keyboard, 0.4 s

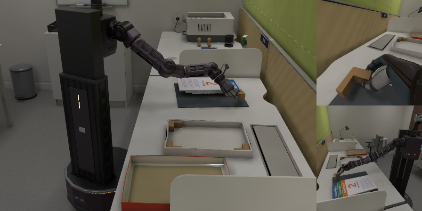R 436 751 1746, 63 77 11, 16 0 -99, 21, tips 12 21 104, 20 55 105, 5 55 105, -8 34 53, -18 33 48. Base. Camera 812, 0 42 91, 100 1 0

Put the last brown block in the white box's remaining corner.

> a55 r19 w31 q16 x15 thumb 0 2 0 index -1 -3 -1 middle 0 -2 -1 ring 0 0 -3 little 1 0 -2
